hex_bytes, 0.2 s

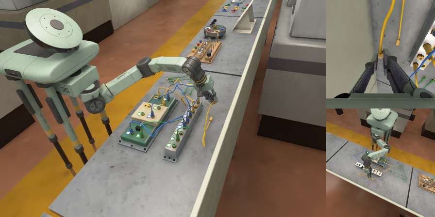R 198 709 919, 47 88 9, -83 40 39, 13. Base. Camera 893, -6 63 77, 100 9 0

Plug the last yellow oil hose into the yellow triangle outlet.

7678527218388E266BFFF800800800
